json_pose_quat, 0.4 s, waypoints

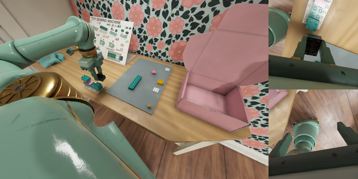R 457 -227 229, 0 0 -100, 0 -100 0, 110. L 259 466 109, 1 0 -100, 87 50 0, 31. Base. Head 49 49. Camera 159 59 424, 43 50 -75, 75 -66 0
{"right": {"position": [0.457, -0.227, 0.229], "rotation": [0.000, -1.000, 0.000, 0.001], "gripper": 0.110}, "left": {"position": [0.259, 0.466, 0.109], "rotation": [0.003, 0.500, 0.866, 0.000], "gripper": 0.031}, "base": [0.000, 0.000, 0.000], "head": [0.851, 0.851]}

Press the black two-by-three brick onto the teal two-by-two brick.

{"right": {"rotation": [0.000, -1.000, 0.000, 0.000]}, "left": {"position": [0.240, 0.484, 0.080], "rotation": [-0.002, 0.575, 0.818, -0.001], "gripper": 0.020}}
